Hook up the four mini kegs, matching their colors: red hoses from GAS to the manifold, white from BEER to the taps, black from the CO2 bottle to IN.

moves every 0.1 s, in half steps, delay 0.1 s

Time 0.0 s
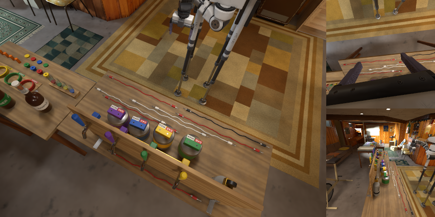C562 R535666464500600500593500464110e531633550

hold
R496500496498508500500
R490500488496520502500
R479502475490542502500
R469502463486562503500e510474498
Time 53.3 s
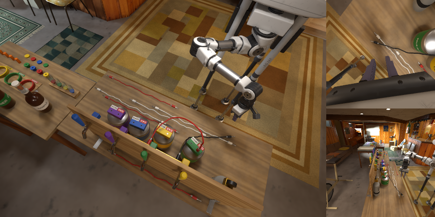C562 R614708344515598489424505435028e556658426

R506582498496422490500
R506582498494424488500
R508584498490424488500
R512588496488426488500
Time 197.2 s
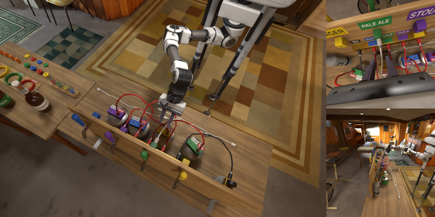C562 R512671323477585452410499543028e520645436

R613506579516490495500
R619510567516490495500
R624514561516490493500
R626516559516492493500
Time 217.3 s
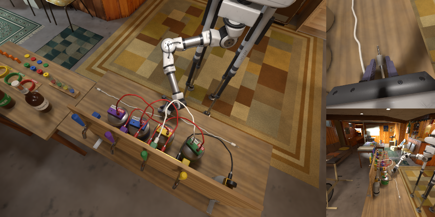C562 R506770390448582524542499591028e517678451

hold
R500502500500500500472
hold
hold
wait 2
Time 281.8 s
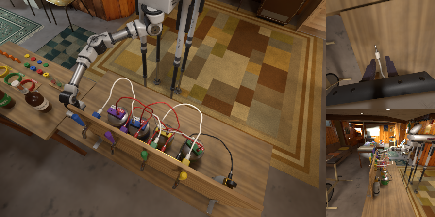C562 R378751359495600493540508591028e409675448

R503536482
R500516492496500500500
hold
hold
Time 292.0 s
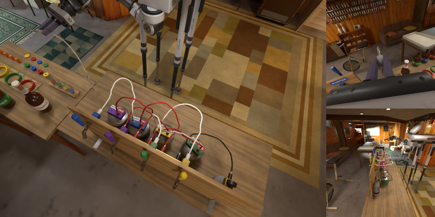C562 R380620403441526424421500561016e424635535

R536490540498476500500
R529492533496482502500
R523492527496486502500
R515496517496490502500
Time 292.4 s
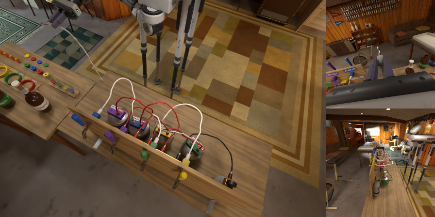C562 R386618411452524416413500549016e428642543

R508496510
R504500504500498500500
hold
hold
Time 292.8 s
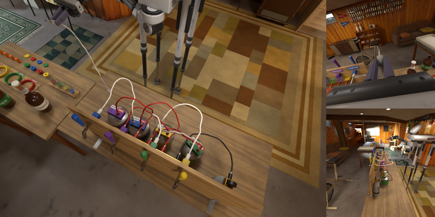C562 R388618413455523414411500546016e429644544

hold
hold
hold
hold
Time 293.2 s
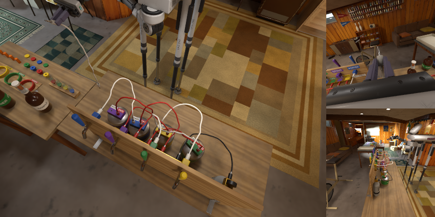C562 R388618413455523414411500546016e429644544

hold
hold
hold
hold
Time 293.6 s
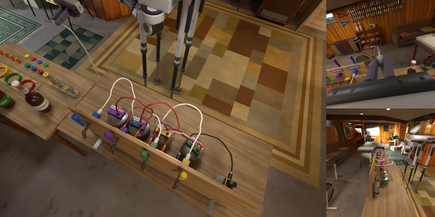C562 R388618413455523414411500546016e429644544

hold
hold
hold
hold
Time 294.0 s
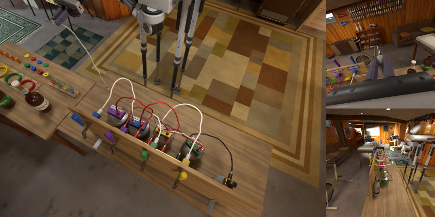C562 R388618413455523414411500546016e429644544

hold
hold
hold
hold
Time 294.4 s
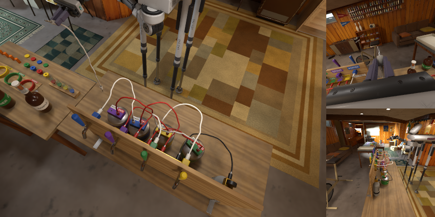C562 R388618413455523414411500546016e429644544

hold
hold
hold
B498503500
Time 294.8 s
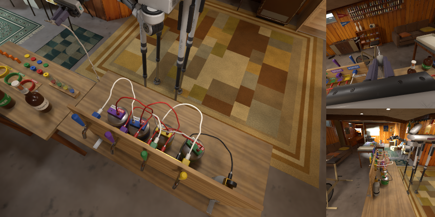C562 R388618413455523414411500546016e429644544

B496509500
R502498500 B492516500
B489523500
B486528500
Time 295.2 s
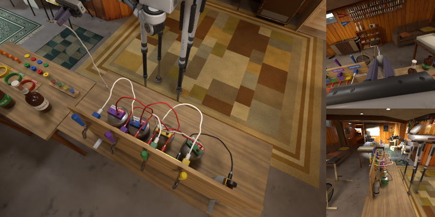C562 R391618413455523414411500546016e432644544

B485533500
B483537500
B481541500
B479543500
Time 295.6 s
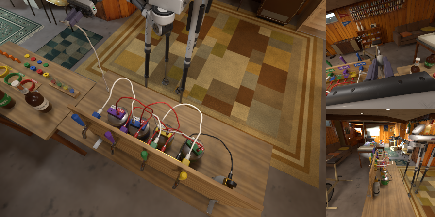C562 R405618412455523414411500546016e446644543

B478544500
B478545500
B478545500
B479544500
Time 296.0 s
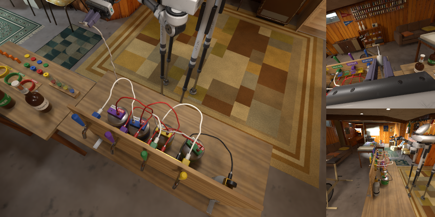C562 R427618412455523414411500546016e471644543

B480541500
B482538500
B484534500
B486529500
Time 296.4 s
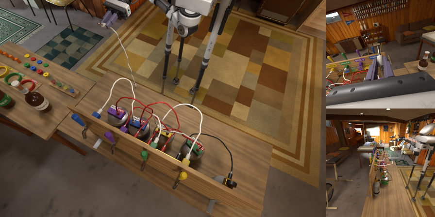C562 R446618411455523414411500546016e488644542

B489523500
B492517500
B495511500
hold
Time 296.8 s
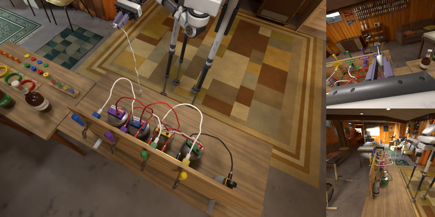C562 R455618411455523414411500546016e495644542

hold
hold
hold
hold
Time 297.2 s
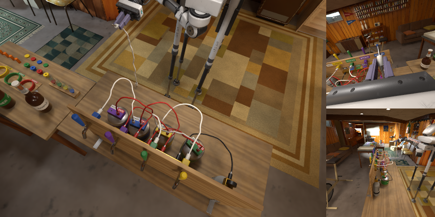C562 R456618411455523414411500546016e497644542

hold
hold
hold
hold
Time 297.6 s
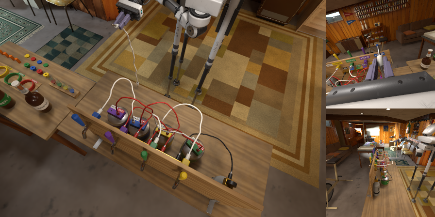C562 R456618411455523414411500546016e497644542

hold
hold
R506500496
R516500491500498500500
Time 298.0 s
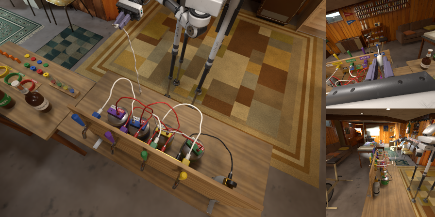C562 R456618411455523414411500546016e497644542

R531500481500494500500
R543498474502492500500
R553498468502492500500
R559498464500492500500
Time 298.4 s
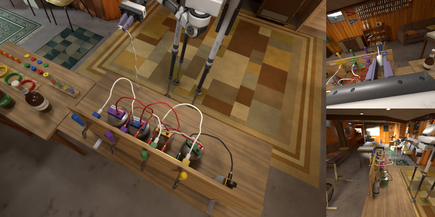C562 R462618407458523412410500543016e495642540

R564500463500490500500
R568498459500488500500e489474478
R580498451500488500500
R592498444500486500500
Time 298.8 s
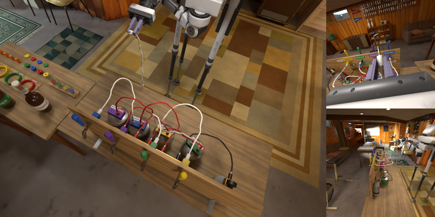C562 R474618400463524410407500538016e494639537

R607500436500484500500
R615498433500482500500e476452439
R621498429500482500500e479442429
R623498429500482500500e466460407
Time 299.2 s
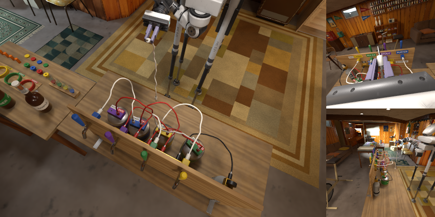C562 R497618387474524406404500527016e488628524

R623498429500484498500e455476386
R623500429498484498500e449492364
R623500429498484500500e454502346
R621502431500484500500e463510334
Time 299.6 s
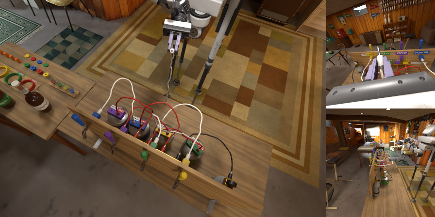C562 R522618373485523404401500515016e479625498

R613502435500486500500e480508339
R605504438500486500500e496510348
R592506448500488500500e509502376
R580504455502490500500e514504392
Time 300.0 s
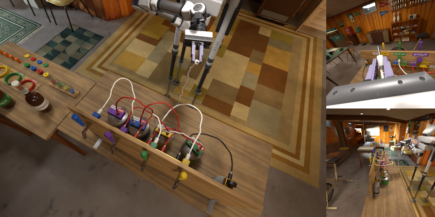C562 R544618360495524403400500506016e477626468

R568502463500492500500e518508407
R563502465500492500500e521504421
R557502466500494500500e525492437
R553502472500494500500e524498439
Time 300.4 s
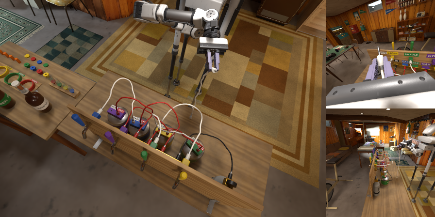C562 R556619353499524403400500501016e480627454

R541504478e516512445
R519512487504498498500e510520460
R470536507512508498500e490522504
R419562529520518499500
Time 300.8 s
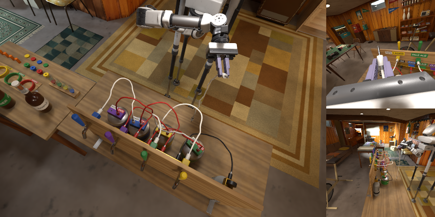C562 R564620348502526403400501498016e483629444

R386574539522524497500
R376574535524524495500
R375570525526522495500
R373564517528520493500e477518577
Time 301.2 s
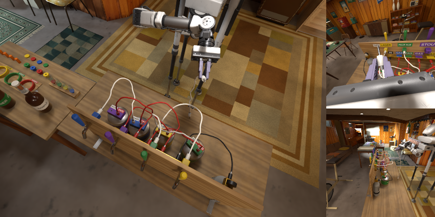C562 R542635355488540409401502514016e475637459

R369556511530518491500e481512573
R368552507530516491500e486516559
R368554499530514491500e490522538
R372556491528516491500
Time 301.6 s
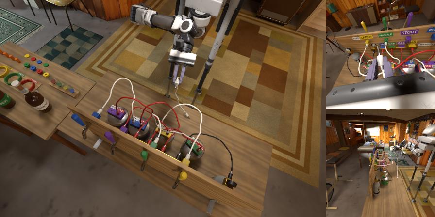C562 R516646357481558421403503526016e472640471

R377560479528518491500
R383564469528518493500
R392570458528518493500
R404576450524516495500
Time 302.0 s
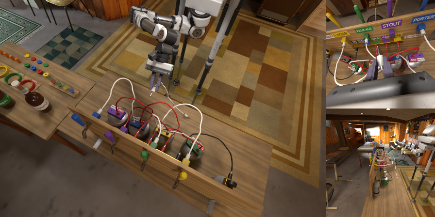C562 R494656353477572434407503536016e472642470

R422582447520514497500
R440586448514510499500
R460582454
R476576461
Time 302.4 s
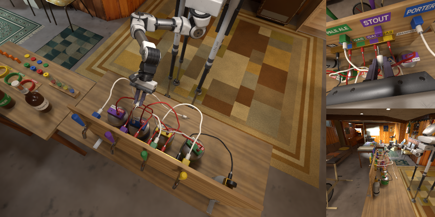C562 R477672343474581448411501545016e473646459

R487556471
R495536482
R498516492
R500506498
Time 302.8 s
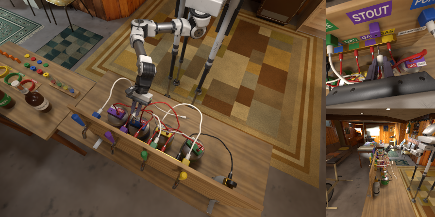C562 R473684337474581448411500546016e473652455

hold
hold
hold
R487500475502500500500
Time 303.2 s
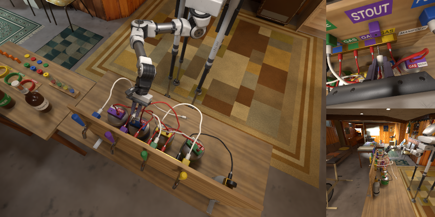C562 R473685337474581448411500546016e473652455

R474500453
R474500451
R483500467
R489500478
